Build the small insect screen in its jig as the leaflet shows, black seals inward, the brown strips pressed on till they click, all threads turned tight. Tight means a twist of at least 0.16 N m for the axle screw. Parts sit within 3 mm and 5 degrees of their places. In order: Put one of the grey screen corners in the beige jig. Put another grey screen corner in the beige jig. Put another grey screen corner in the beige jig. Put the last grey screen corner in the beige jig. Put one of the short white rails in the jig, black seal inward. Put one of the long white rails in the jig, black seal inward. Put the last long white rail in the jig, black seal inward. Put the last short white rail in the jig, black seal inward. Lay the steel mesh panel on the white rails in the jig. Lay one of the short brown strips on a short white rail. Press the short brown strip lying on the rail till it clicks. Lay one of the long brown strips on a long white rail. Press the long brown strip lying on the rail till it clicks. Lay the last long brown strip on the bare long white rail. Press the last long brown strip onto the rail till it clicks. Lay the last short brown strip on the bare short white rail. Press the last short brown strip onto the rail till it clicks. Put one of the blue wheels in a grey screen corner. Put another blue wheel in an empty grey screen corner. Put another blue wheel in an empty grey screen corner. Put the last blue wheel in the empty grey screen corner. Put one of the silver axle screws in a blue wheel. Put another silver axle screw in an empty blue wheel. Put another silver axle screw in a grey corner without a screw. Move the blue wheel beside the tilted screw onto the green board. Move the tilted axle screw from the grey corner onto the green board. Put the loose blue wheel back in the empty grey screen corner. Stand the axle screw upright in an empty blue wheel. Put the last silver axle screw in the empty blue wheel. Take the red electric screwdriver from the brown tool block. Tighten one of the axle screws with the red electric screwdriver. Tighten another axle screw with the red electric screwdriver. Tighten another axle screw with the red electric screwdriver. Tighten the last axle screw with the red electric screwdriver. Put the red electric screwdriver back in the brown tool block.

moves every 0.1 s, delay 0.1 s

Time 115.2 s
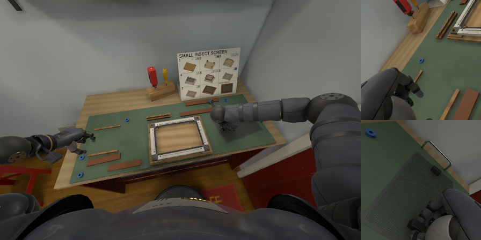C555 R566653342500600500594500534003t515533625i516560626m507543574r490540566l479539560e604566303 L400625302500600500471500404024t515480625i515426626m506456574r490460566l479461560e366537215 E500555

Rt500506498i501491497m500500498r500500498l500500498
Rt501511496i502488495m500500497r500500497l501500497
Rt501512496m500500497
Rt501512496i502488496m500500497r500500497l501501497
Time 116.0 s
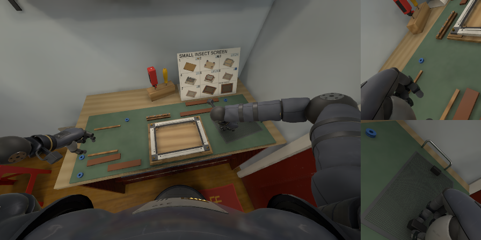C555 R566652342500600500594500534001t515534624i516558626m507544568r490540560l479540554e604565302 L400625302500600500471500404024t515480625i515426626m506456574r490460566l479461560e366537215 E500555

R500479500500495500500m500500497r500501497l500501498
R500479500500491500500e508483497
R499483500500487500500t501511497m500500497l500501498
R498487500500483500500m500501498r500501499
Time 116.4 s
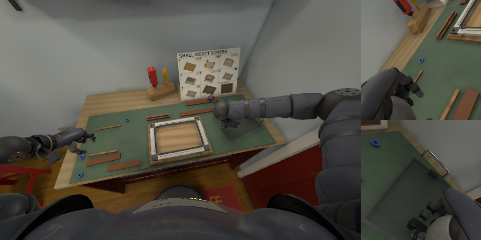C555 R565644342500600500589500546001t516535624i516559626m507544565r490541557l478541552e608559301 L400625302500600500471500404024t515480625i515426626m506456574r490460566l479461560e366537215 E500555

R496489499500482499500
R495489498500482499500
R493490498500482500500m500501499r499501499
R492491498501482500500
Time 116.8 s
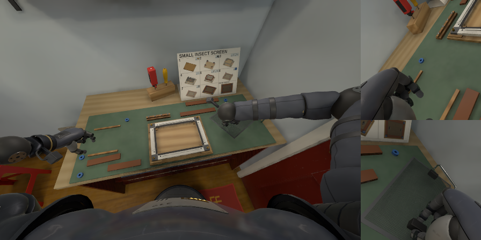C555 R563639341501600500573500569002t516535624i516559626m507545563r490542557l478541551e612555298 L400625302500600500471500404024t515480625i515426626m506456574r490460566l479461560e366537215 E500555

R491493498501482500500e506492495
R491494498500482500500e506491495
R490494498501482500500e506492495
R490495497501482500500
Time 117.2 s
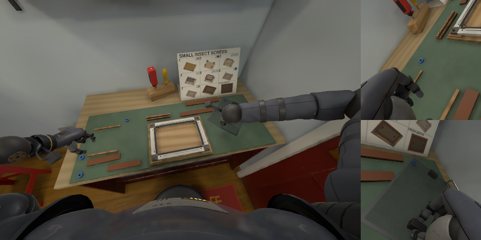C555 R559636340501600501551499586002t516535624i516559626m507545563r490542556l478541551e614552296 L400625302500600500471500404024t515480625i515426626m506456574r490460566l479461560e366537215 E500555

R489496497500482500500
R489497497500482500500
R489497497501481500500
R489497497501481500500e504495495
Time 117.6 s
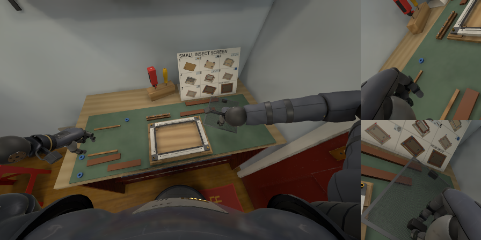C555 R554635339501600501524498597002t516535624i516559626m507545563r490542556l478541551e617550293 L400625302500600500471500404024t515480625i515426626m506456574r490460566l479461560e366537215 E500555

R489498498501482500500e505497495
R489498497500482500500e507505492
R489499497500482500500
R490499497501484501500
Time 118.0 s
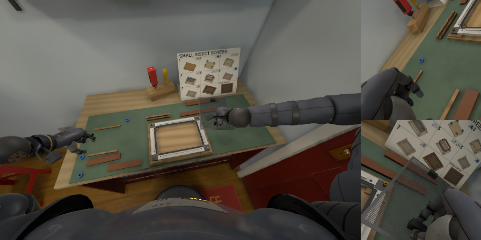C555 R549634338501600502497498600002t516535624i516559626m507545563r490542556l478541551e619550291 L400625302500600500471500404024t515480625i515426626m506456574r490460566l479461560e366537215 E500555

R494499499501491501500
R498500500500497500500
R500500500
hold
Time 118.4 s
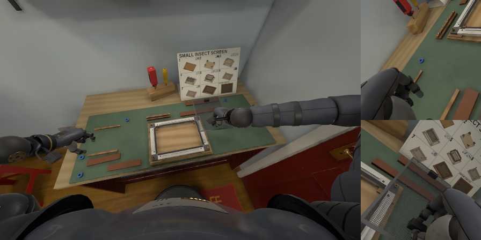C555 R547634338500600502488498599002t515535624i516559626m507545563r490542556l478541551e620550290 L400625302500600500471500404024t515480625i515426626m506456574r490460566l479461560e366537215 E500555

R499499499501499500500
R495499499501492500500
R491500498500485500500
R489500497500482500500e504502496
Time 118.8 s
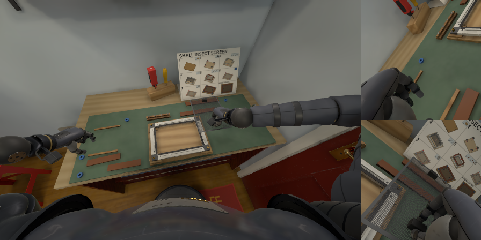C555 R545634337500600502476498597002t515535624i516559626m507545563r490542556l478541551e620550290 L400625302500600500471500404024t515480625i515426626m506456574r490460566l479461560e366537215 E500555

R489500497501481501500e504503495
R489500497501482501500e501499498
R489499497500482500500
R489499497500482500500
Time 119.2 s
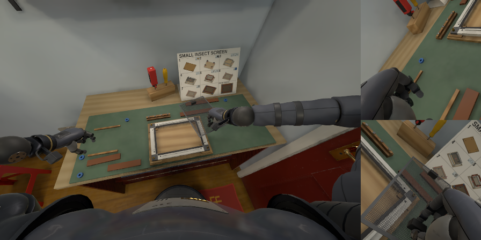C555 R541634336499600503453497588002t516535624i516559626m507545563r490542556l478541551e621550289 L400625302500600500471500404024t515480625i515426626m506456574r490460566l479461560e366537215 E500555

R488499498501482501500e499499501
R488500497500482501500e498501502
R490500497500482501500e497499503
R489499497501481500500e495499505
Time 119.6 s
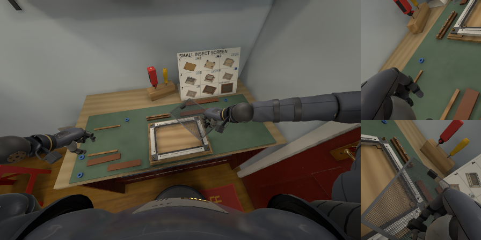C555 R536634335498600502431497572002t515535624i516559626m507545563r490542556l478541551e620548290 L400625302500600500471500404024t515480625i515426626m506456574r490460566l479461560e366537215 E500555

R489500497501481500500e493497507
R488500497500482501500e491494509
R489500498500482501500e491494509
R489500498500482500500e491498509
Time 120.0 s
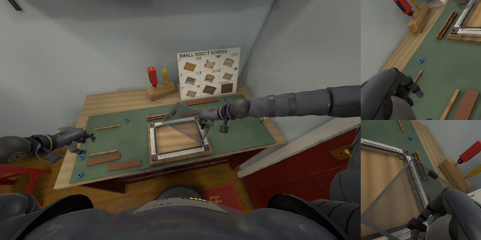C555 R530634333496600502412496547002t515535624i516559626m507545563r490542556l478541551e616546294 L400625302500600500471500404024t515480625i515426626m506456574r490460566l479461560e366537215 E500555

R489500497501482500500e494508506
R489501497500481501500e496517504
R489503497500481501500e496520504
R489504497500481501500e493519506
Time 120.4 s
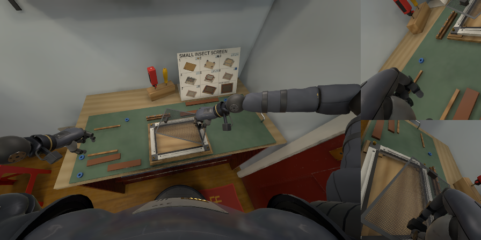C555 R525635332496600501402496521002t515535624i516559626m507545563r490542556l478541551e613551297 L400625302500600500471500404024t515480625i515426626m506456574r490460566l479461560e366537215 E500555

R490505497500481501500
R492506498500482501500
R494509498500482501500
R496512499501484501500
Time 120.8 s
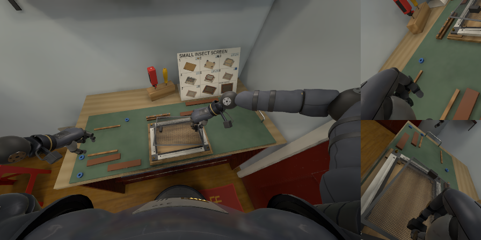C555 R522637332495600499400495496002t515535624i516559626m507545563r490542556l478541551e611557299 L400625302500600500471500404024t515480625i515426626m506456574r490460566l479461560e366537215 E500555

R498513499501487501500
R500508500500493500500
hold
hold
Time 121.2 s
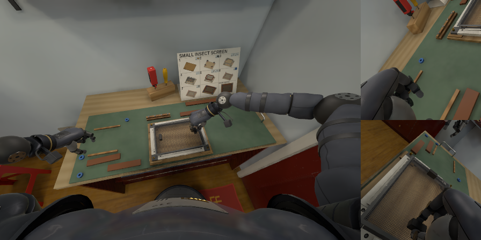C555 R521642331495600499402494481002t515535624i516559626m507545563r490542556l478541551e607564300 L400625302500600500471500404024t515480625i515426626m506456574r490460566l479461560e366537215 E500555

hold
R500503500500500502500
R500507501499499504500t502510497i502486495r500501499
R500509501
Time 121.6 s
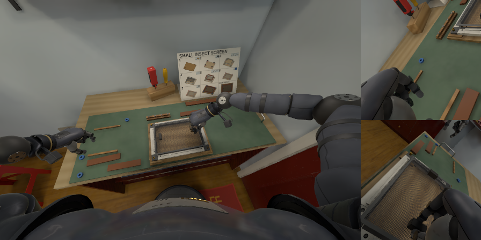C555 R521643331492600498402492480002t515535624i516559626m507545563r490542556l478541551e608566300 L400625302500600500471500404024t515480625i515426626m506456574r490460566l479461560e366537215 E500555

R500508501
R500506500
R500504500
hold
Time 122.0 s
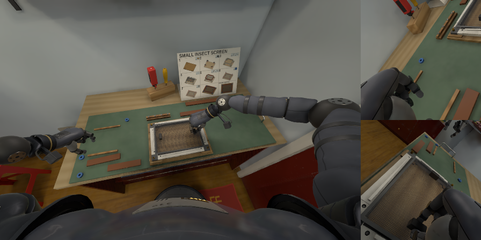C555 R521646332491600498402491480002t516535624i516558626m507545563r490543556l478541551e607568300 L400625302500600500471500404024t515480625i515426626m506456574r490460566l479461560e366537215 E500555

R500501499
hold
hold
R501501500
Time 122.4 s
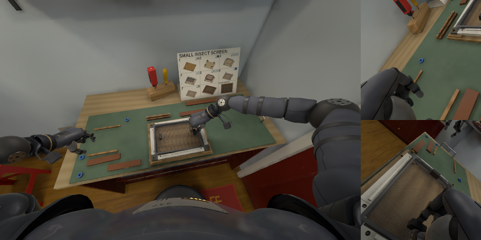C555 R520646332491600498402491480002t516535624i516558626m507545563r490543556l478541551e607568300 L400625302500600500471500404024t515480625i515426626m506456574r490460566l479461560e366537215 E500555

hold
R500500500
R500496500e500495501
R500492500e501492501
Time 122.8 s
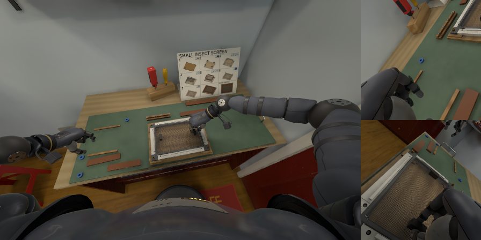C555 R521646331491600498402491480002t516534624i516558626m507545563r490543556l478541551e607568300 L400625302500600500471500404024t515480625i515426626m506456574r490460566l479461560e366537215 E500555

R500489500
R500489500
R500491500
R500494500
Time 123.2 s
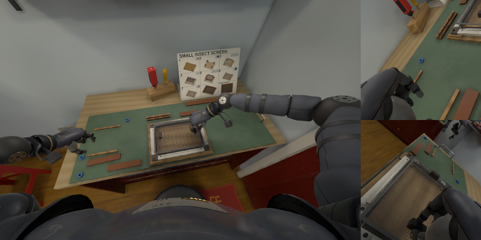C555 R521642332491600498402491480002t516535624i516558626m507545563r490543556l478541551e608565300 L400625302500600500471500404024t515480625i515426626m506456574r490460566l479461560e366537215 E500555

hold
hold
hold
R500504500498498500500t500510497
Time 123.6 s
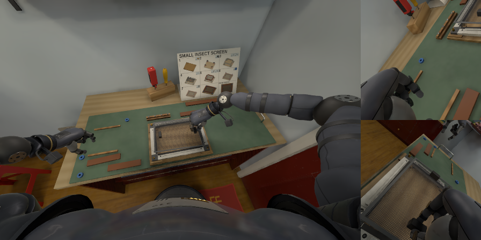C555 R521641332491600498402491480002t516535624i516558626m507545563r490543556l478541551e608565300 L400625302500600500471500404024t515480625i515426626m506456574r490460566l479461560e366537215 E500555

R499509501496495500500
R499510501
R499508500
R500506500
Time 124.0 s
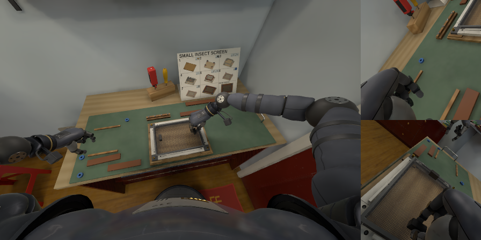C555 R520645332492599494403491476002t516534624i516558626m507545563r490543556l478541551e605568301 L400626302500600500471500404024t515480625i515426626m506456574r490460566l479461560e366537215 E500555

R501505500
hold
R500501500
hold
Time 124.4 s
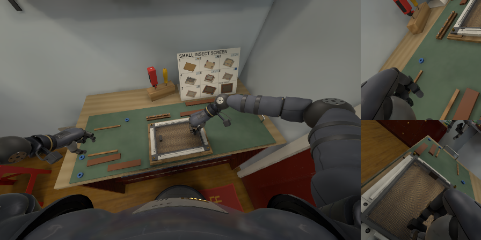C555 R520647332492599494403491476002t516534624i516558626m507545563r490543556l478541551e605569301 L400625302500600500471500404024t515480625i515426626m506456574r490460566l479461560e366537215 E500555

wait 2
R501500499500501500500
hold
R501500499500501500500
hold
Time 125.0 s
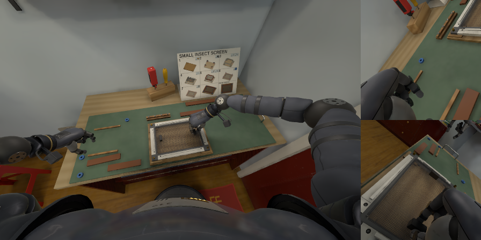C555 R521647332492600494403491477002t516534624i516558626m507545563r490543556l478541551e605569301 L400625302500600500471500404024t515480625i515426626m506456574r490460566l479461560e366537215 E500555

R500499500
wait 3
Lt500501500i500499500
Lt500507501i499491501
Lt500518501i499480501
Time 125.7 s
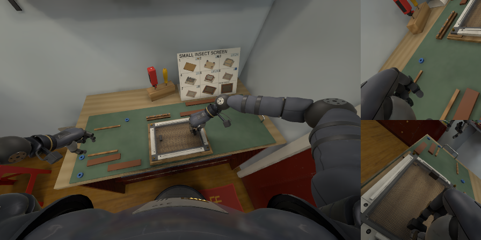C555 R521647332492600494403491478002t516534624i516558626m507545563r490543556l478541551e605569301 L400625302500600500471500404028t515482625i515423626m506456574r490460566l479461560e366537215 E500555

Lt500526499i500473498
Lt501524498i501479497
hold
hold
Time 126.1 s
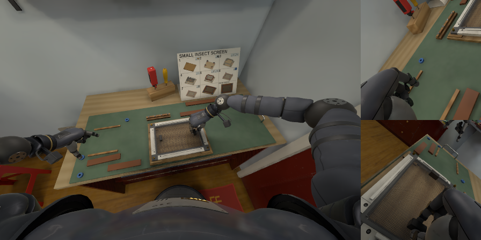C555 R521647332492600494403491478002t516534624i516558626m507545563r490543556l478541551e605569301 L400625302500600500471500404070t515510624i515395624m506456574r490460566l479461560e366537215 E500555

hold
Lt500501500
Rt500505499i501493498 Lt500488501i500508501
Rt499500500i500499500 Lt500484501i500511502
Rt500499500i500502500 Lt500486501i500513501
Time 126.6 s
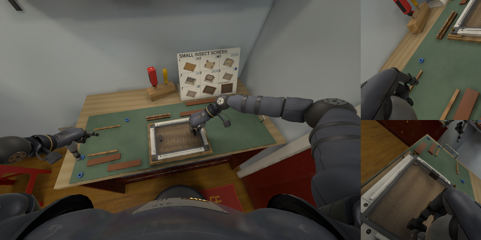C555 R521647332492600494403491478003t516534624i516559626m507545563r490543556l478541551e605569301 L400625302500600500471500404064t515507624i515400625m506456574r490460566l479461560e366537215 E500555

Rt500497500i500503500 Li500513492
Rt500496500i499504500 Li500511489
Rt500493500i499508500m500500502r500499502l500499502 Lt500501497i501511483
Rt500496500i500506499m500498507r500497503l500499504 Lt500496493i501509489
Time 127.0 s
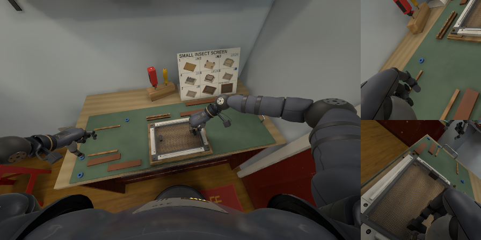C555 R521647332492600494403491478008t515530624i515563626m507545563r490543556l478541551e605569301 L400625302500600500471500404044t516496625i516417616m506456574r490460566l479461560e366537215 E500555

Rm500499504r500498506l500499503 Lt500490486i500503494
Rt500499500m499499506r500499504l501499505 Lt500489484i500503499
Rm499500505 Lt500491488
Rm500500505r500500502l501499504 Lt499501503i501504499
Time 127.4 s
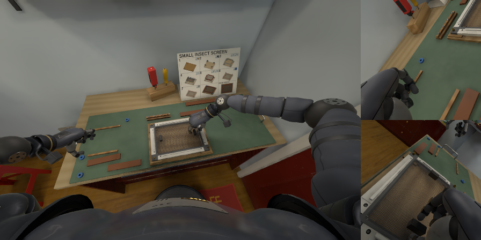C555 R521647332492600494403491478014t515527624i515568625m506544570r490540561l478540556e605569301 L400625302500600500471500404029t516485610i516424608m506456574r490460566l479461560e366537215 E500555

Rr500500502l500500502 Lt499503502i500501500
Rm500500502r500500502 Lt500499498i500499500
Rr500500502 Lt501495494i500501499m500500499r500500499l500500499
Rr500500502l501500501 Lt501499497i500499500m500501500r500501500l501500500
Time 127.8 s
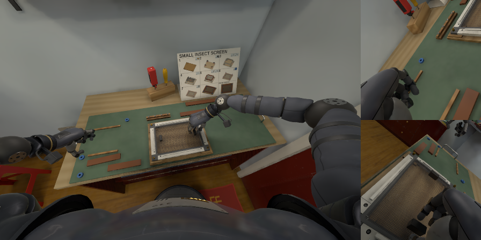C555 R521646332492600494403491478014t515527624i516568625m506544574r490540564l478539559e605569301 L400625302500600500471500404027t516483608i516426607m506456574r490460566l478461559e366537215 E500555

Rr500500502 Lt501498498r500500501
R500495500 L499506497500496500500m500500501r500500501l500500501
R500484500 L497518492500489500500
R509478496500503500500e513483494 L496525489500484500500
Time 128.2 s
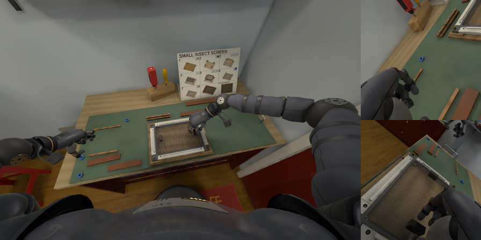C555 R521643332492600494403491478014t515526624i516568625m506543574r490540566l479539560e606567300 L399629300500600500478500402025t517481606i516425608m506457574r490460567l479461560e366539214 E500555

R525480490501509499500 L496526488500482500500
R538484486501513499500 L496527489500482500500
R546489483500515499500 L497527490500482500500
R550492482500515498500e537485456 L498528493500482500500
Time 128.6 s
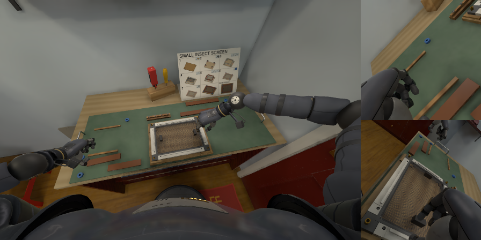C555 R536636326493600497400492495014t515526624i516568625m506543574r490540566l479539560e621560288 L397641296500600500505500400025t517480606i516425608m506456575r490460567l478461560e365547214 E500555

R549492482500515498500e534485452 L498529495500482500500e495514520
R548492482500515498500e530489448 L498522497500487500500e495507523
R549493482500515498500e526492445 L499510499500494500500
R549492482500515498500
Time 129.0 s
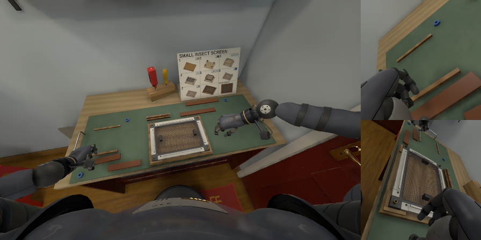C555 R558633318495600499402495519014t515526624i516568625m506543574r490540566l479539560e635554265 L397650294500600500524500403025t517480606i516425608m506456575r490460567l478461560e364551220 E500555

R549492482500515498500
R549492482500515498500
R549492482500515498500
R549492483500515498500
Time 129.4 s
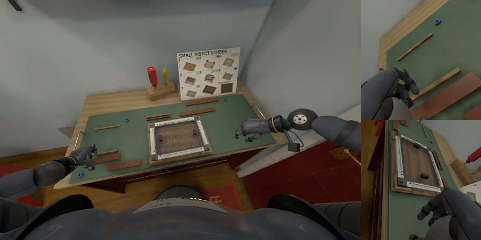C555 R579629311497600501409497541014t515526624i516568625m506543574r490540566l479539560e640553239 L397650294500600500524500403025t517480606i516425608m506456575r490460567l478461560e363551220 E500555

R548492482499515498500
R545493484499514498500
R539494486499512498500e493501465
R527496491499509499500e495503475
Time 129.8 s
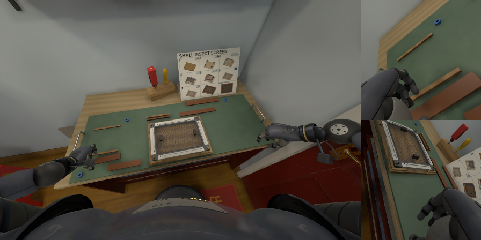C555 R599626303500600500419500559014t515526624i516568625m506543574r490540566l479539560e638552219 L397650294500600500524500403025t517480606i516425608m506456575r490460567l478461560e363551221 E500555

R512498496
hold
R500500501
hold
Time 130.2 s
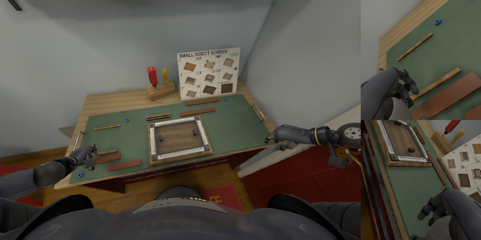C555 R602625302500600500422500562014t515526624i516568625m506543574r490540566l479539560e637553216 L397650294500600500524500403025t517480606i516425608m506456575r490460567l478461560e363551220 E500555

L506500501t500493500i501508500
L517501504t500489500i501512500
L527502507i501512500e495505535
L534503508t501493500i501510500
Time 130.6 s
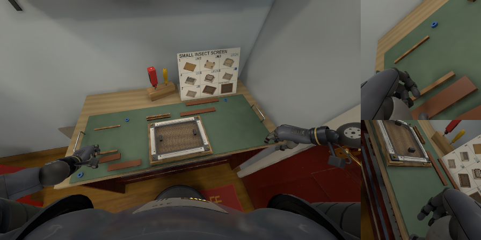C555 R602625302500600500422500562014t515526624i516568625m506543574r490540566l479539560e637553217 L403650296500600500524500403010t517471606i518436608m506456575r490460567l478461560e362553229 E500555

L536503508t501495500i501505500
L535502508t501496500i501504500e503514542
L531502507t500501500i500502499r500500499e506517537
L527503506t500503499i501505498m500500498r500500498l501500499
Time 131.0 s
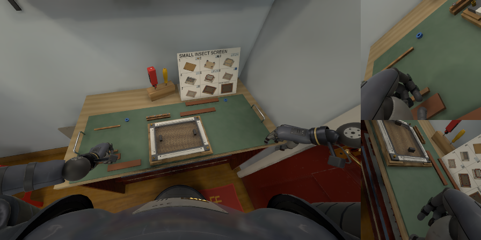C555 R602625302500600500422500562014t515526624i516568625m506543574r490540566l479539560e637553216 L418651299500600500524500403002t518466606i519442608m506456575r490460566l478461560e363558246 E500555

L521504505t500498500i500501500m500500499r500500499
L515505504m500500501
L509507502i499498501m500500501r500500501
L503509501t500501500i500501500
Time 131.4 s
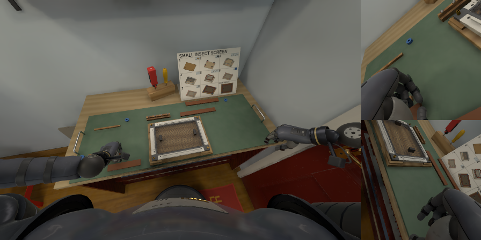C555 R602625302500600500422500562014t515526624i516568625m506543574r490540566l479539560e637553216 L426654301500600500524500403000t518465606i519443608m506457574r490460565l479461559e365563256 E500555

L500510500t500499498i501503498m500500498r500500499l500500499
L500509500t500500499i500501500m500499500r499500500l500500501
L499506500t500498501i500498501m500500501l500500501
Lt500499501i499498501m500500501r500500501
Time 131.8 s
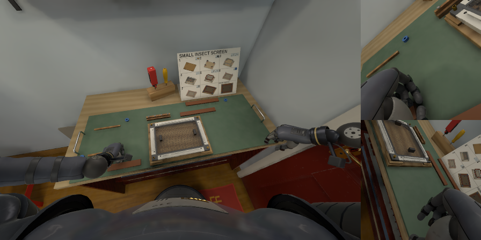C555 R602625302500600500422500562014t515526624i516568625m506543574r490540566l479539560e637553216 L425658301500600500524500403000t518465606i519444608m506456574r490460566l479461560e366565258 E500555

hold
hold
L493500498
L488500497
hold
